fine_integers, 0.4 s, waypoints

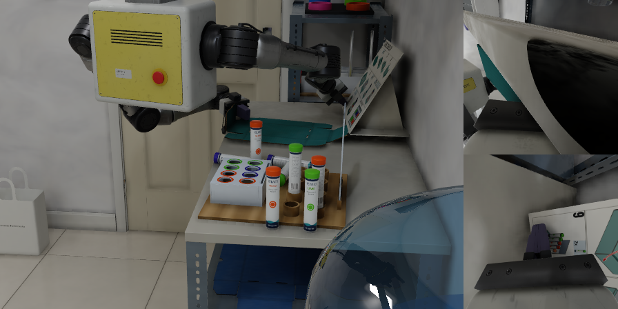R 782 -341 904, 67 -38 -64, 30 -66 69, 0. L 465 -82 907, -55 -83 -13, 83 -55 1, 0. Base. Camera -1527 -895 1528, 86 38 -34, 40 -92 0
78175,-34137,90359,22819,7303,7564,0,46466,-8239,90744,17483,9245,-15233,0,0,0,0

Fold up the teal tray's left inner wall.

78491,-35170,89745,22774,7343,7613,500,45599,-8468,90492,17493,9399,-15120,0,3,1,7
